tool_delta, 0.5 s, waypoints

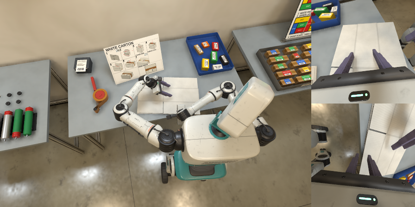R 178 1200 475, 2 92 38, -3 -38 92, 34. L 118 1204 671, 71 70 8, 12 -1 -99, 75. Base. Camera 1264, 1 91 42, 100 -1 0

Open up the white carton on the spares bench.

R497503518496501504500 L490500510500499500500 B500500500
